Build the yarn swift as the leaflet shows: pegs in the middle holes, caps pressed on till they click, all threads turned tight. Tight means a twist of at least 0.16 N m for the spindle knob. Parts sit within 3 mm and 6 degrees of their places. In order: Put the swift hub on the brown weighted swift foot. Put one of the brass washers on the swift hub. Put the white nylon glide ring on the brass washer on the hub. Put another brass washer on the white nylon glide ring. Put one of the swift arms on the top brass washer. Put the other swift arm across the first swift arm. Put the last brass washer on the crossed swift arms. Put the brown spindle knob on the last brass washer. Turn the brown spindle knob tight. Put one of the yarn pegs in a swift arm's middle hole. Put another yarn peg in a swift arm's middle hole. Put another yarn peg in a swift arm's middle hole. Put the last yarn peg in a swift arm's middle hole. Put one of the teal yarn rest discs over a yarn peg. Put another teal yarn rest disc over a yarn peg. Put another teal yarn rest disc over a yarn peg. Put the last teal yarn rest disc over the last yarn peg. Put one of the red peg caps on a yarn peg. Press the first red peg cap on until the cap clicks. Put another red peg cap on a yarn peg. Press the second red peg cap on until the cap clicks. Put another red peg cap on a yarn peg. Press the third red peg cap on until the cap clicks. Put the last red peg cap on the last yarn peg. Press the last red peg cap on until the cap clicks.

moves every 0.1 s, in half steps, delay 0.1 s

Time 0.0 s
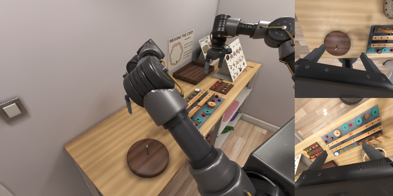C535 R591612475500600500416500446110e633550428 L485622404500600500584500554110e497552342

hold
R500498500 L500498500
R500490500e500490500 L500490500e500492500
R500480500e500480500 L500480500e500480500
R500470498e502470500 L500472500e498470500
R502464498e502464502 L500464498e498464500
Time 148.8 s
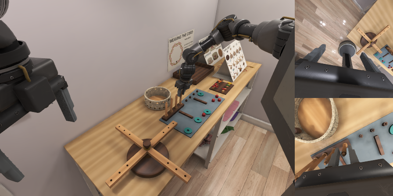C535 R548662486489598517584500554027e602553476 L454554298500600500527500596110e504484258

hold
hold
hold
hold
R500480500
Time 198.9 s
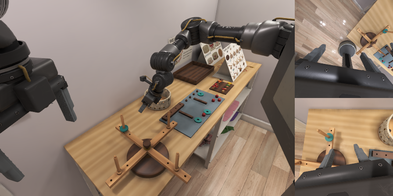C535 R491637423454586521541500591061e554551456 L454554298500600500527500596110e504484259

R599538541500496498500
R601538539500494498500
R601538539500494500500
R606538538500494500500
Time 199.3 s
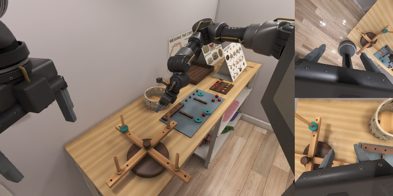C535 R511645431453586519538500593061e572555467 L454554298500600500527500596110e504484259

R606536536
R604534532498496500500
R606534530498494500500
R606534528500494500500
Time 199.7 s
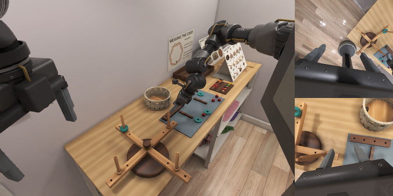C535 R533652438453587517535500594061e598559474 L454554298500600500527500596110e504484259

R606534528500496500500
R606534526500496500500
R607532524500494500500
R601538521
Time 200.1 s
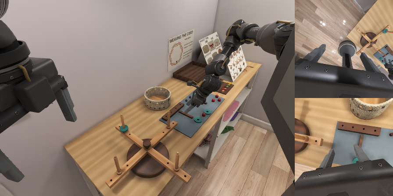C535 R555659443453587516532500595061e621559475 L454554298500600500527500596110e504484259

R593550521500496502500
R567556515500496502500
R538552507
R514540501
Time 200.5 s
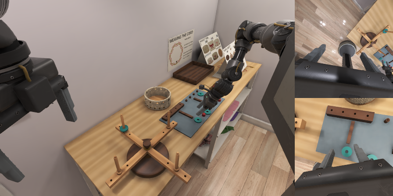C535 R570670447452587515529500596061e627561474 L455554298500600500527500596110e504484259

R502520500
hold
hold
hold
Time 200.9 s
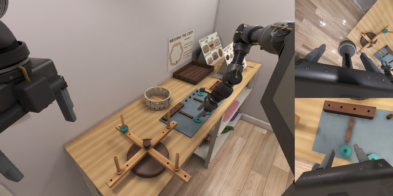C535 R570672447452587515530500596061e626563474 L454554298500600500527500596110e504484259

hold
hold
R500520498500492500500
R500542498500486500500
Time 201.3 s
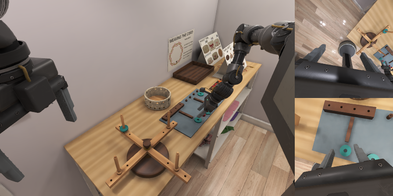C535 R570673447452587514528500596061e625564474 L454554298500600500527500596110e504484259

R502556498500488500500
R500554498500494500500
R500544498
R500528500
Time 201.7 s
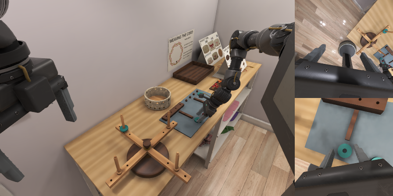C535 R570684446451587511522500598061e620571473 L454554298500600500527500596110e504484259

R502514500
hold
hold
hold
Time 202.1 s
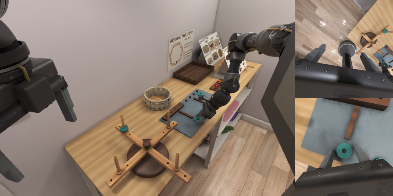C535 R570686447451587511522500597061e619572472 L454554298500600500527500596110e504484259

hold
R500500500500500500460
R500500500500500500460
R500500500500500500460
R500500500500500500460
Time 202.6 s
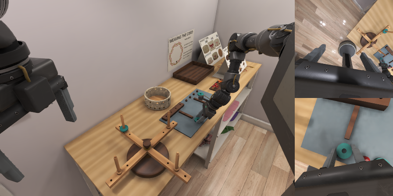C535 R570686447451587511522500597047e620572472 L454554298500600500527500596110e504484259

R500500500500500500490
R500500500500500500490
R500500500500500500490
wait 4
R496478496500498500500
R489458487500494500500
R468450466500482500500
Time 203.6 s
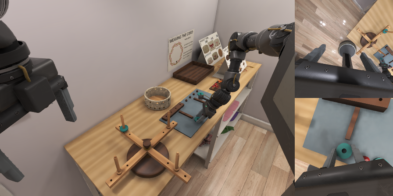C535 R569682446451587510521500598047e621570473 L454554298500600500527500596110e504484259

R450452442500468500500
R439452427500462500500
R437454423500460500500
R439454423500460500500
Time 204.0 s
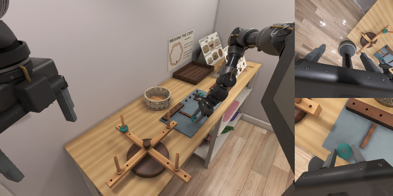C535 R558672432450587499496500600047e618567474 L454554298500600500527500596110e504484259

R441452422500460500500
R446452420498460500500e444492502
R448452420498460500500e438494500
R452452420500460500500e432494497
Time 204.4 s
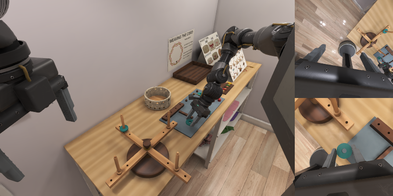C535 R547662416452586484468500595047e608566474 L454554298500600500527500596110e504484259

R456454419500460498500
R458452417500460500500
R460450415498460500500
R464450415500460500500
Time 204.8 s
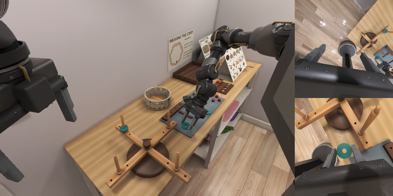C535 R538652399459586471443500582047e592565472 L454554298500600500527500596110e504484259

R466450415500460498500
R468450413500460498500e390470466
R472450412500460498500e392466462
R476448412500460500500e397462454
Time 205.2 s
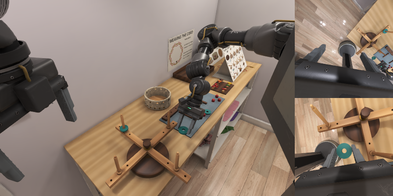C535 R532642382469587461422500563047e571559465 L454554298500600500527500596110e504484259

R480448412500460500500e401458449
R482450414500460500500
R484452419500462500500
R489462433498470500500
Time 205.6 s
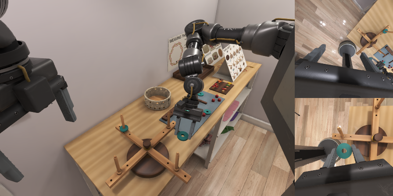C535 R528632364481587454408500538047e552551454 L454554298500600500527500596110e504484259

R493474453498480500500
R496486478500490500500
hold
hold
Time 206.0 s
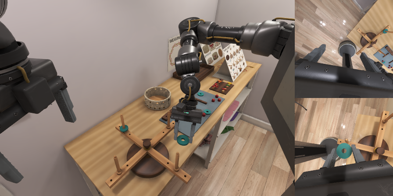C535 R527628358485587452404500529047e546548449 L454554298500600500527500596110e504484259

hold
hold
hold
R491506485
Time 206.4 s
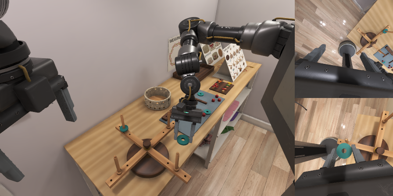C535 R527628358485587452404500529047e546549449 L454554298500600500527500596110e504484259

R482514473
R475520462
R473524462
R478526472
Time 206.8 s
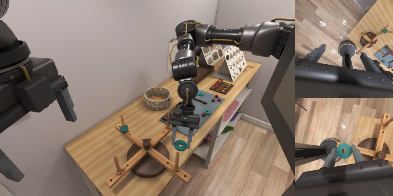C535 R523632351485587452404500529047e541552443 L454554298500600500527500596110e504484259

R489526485e489518485
R498524496e496514494
R502520500
R502518502
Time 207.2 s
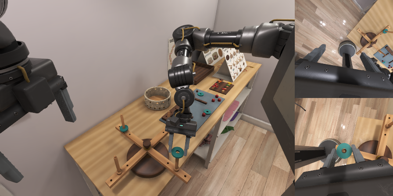C535 R521637349485587452404500529047e539555441 L454554298500600500527500596110e504483258

R500516500
R498516500
R500516500
R502510500
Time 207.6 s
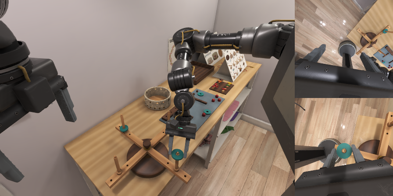C535 R521641349485587452404500530047e540558441 L454554298500600500527500596110e504483258

R502504500
hold
hold
hold
R500522500
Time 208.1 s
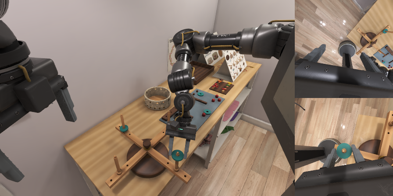C535 R521641350485587452404500530047e540559441 L454554298500600500527500596110e504483258

R500544500
R500562500
R500566500
R502566500
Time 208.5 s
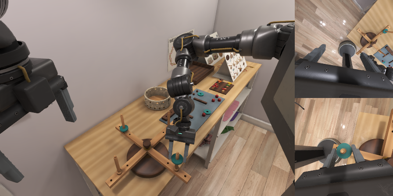C535 R521650349485587452404500529047e541568440 L454554298500600500527500596110e504483258

R502560500
R500542500
R500526500
R500512500
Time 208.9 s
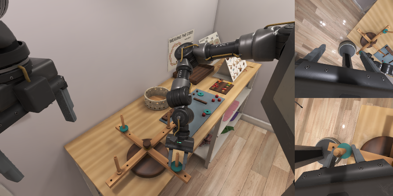C535 R521661349485587452404500529047e543575438 L454554298500600500527500596110e504483258

hold
hold
hold
R500500500500500500514
hold
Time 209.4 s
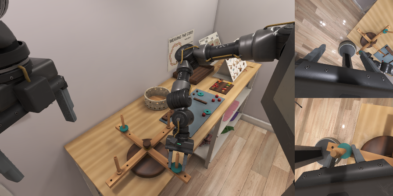C535 R521662349485587452404500530047e543576438 L454554298500600500527500596110e504483258

hold
hold
R500486500
R500466500e490470505
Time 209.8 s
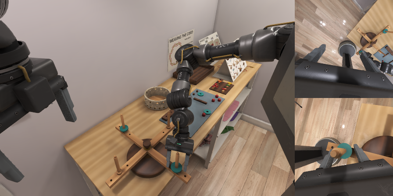C535 R521662349485587452404500529061e543575439 L454554298500600500527500596110e504483258

R500438500
R500412500
R500396500
R500388500
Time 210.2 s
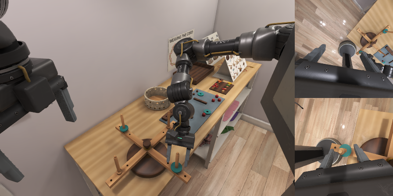C535 R521648350485587452405500530061e540563440 L454554298500600500527500596110e504484259

R509410519500506498500
R520450552500520498500e535456549
R534490581500532500500e563488569
R541512597500538500500e583508576
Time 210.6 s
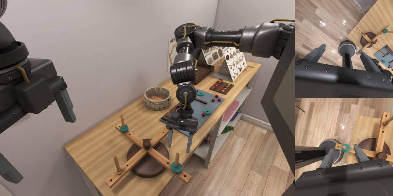C535 R523633356481587454408500538061e546553449 L454554297500600500527500596110e504484259

R543522603500538500500e599520579
R541526603500538500500e611524576
R541526599500538500500e617520569
R541524597500538500500e622512561
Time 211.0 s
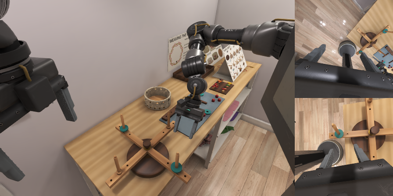C535 R532637377469587461421500562061e568557465 L454554298500600500527500596110e504484259

R541524601500540500500
R543526603500540500500
R543526603500540500500
R543524603500538500500
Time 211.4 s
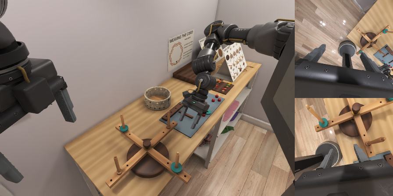C535 R540642398460587470442500581061e596559474 L454554298500600500527500596110e504484259

R543524603500538500500
R543524601502538500500
R545526601502540500500
R545524601500540500500
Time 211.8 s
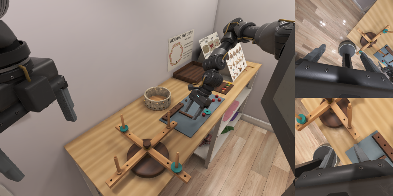C535 R549648419453587483466500594061e619556476 L454554298500600500527500596110e504484259

R545524603500540500500
R543524603500538500500
R545526603500538500500
R545524601500538500500
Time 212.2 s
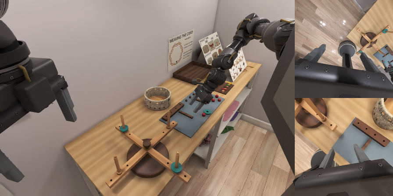C535 R558653441450587496493501600061e633551474 L454554298500600500527500596110e504484259

R545524603502540500500
R545524603502540500500
R547524604502540500500
R547524602500538500500
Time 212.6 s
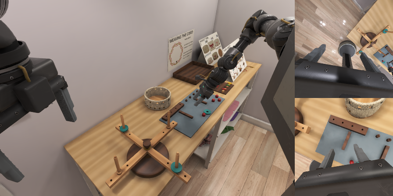C535 R567658462451587511521500598061e639548473 L454554298500600500527500596110e504484259

R547524602500538500500
R547524602502540500500
R547524602502540500500
R547524600500538500500
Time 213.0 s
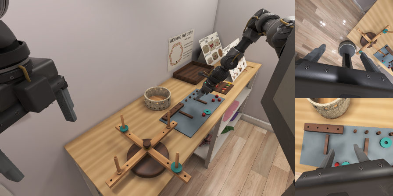C535 R577663483456587524548500588061e640548473 L454554298500600500527500596110e504484259

R547524602500538500500
R547524602502540500500
R549524602502540500500
R547522598502538498500
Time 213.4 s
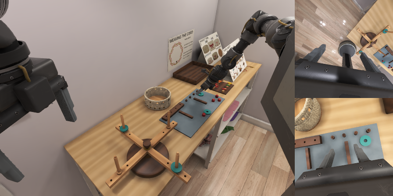C535 R586668505464587535570500571061e637551473 L454554298500600500527500596110e504484259

R540518581500532498500
R530514560500524500500
R519508537500516500500
R509502517
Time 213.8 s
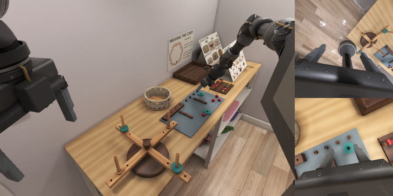C535 R594672520472587541583501556061e633554474 L454554298500600500527500596110e504484259

hold
hold
R500500498
hold
hold
